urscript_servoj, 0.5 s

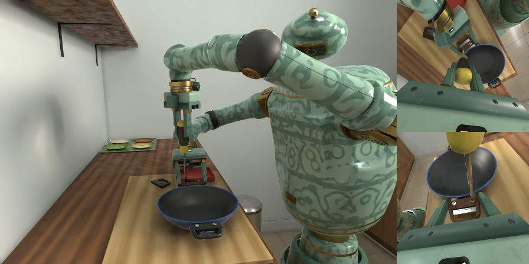R joints 73 54 -75 115 -89 49 -55, 468 -73 70, 5 82 -57, 100 -7 -1, 71. L joints 130 -2 -100 72 -93 106 -109, 495 -66 234, -2 -3 -100, -55 83 -1, 29. Torso joints 223. Base. Camera 621 698 384, -22 -96 -19, -97 22 -1
servoj([1.2821, 0.9381, -1.3025, 2.0113, -1.5468, 0.8598, -0.9596]) # right
rq_move(90) # right
servoj([2.2687, -0.0308, -1.7483, 1.2606, -1.6268, 1.8509, -1.9029]) # left
rq_move(188) # left
set_torso([0.223])
set_base([0.000, 0.000, 0.0000])

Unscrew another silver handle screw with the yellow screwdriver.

servoj([1.2855, 0.9391, -1.3017, 2.0143, -1.5481, 0.8614, -0.9559]) # right
rq_move(113) # right
servoj([2.2502, -0.0125, -1.7077, 1.3021, -1.6846, 1.8815, -0.7273]) # left
rq_move(255) # left
set_torso([0.222])
set_base([0.000, 0.000, -0.0002])
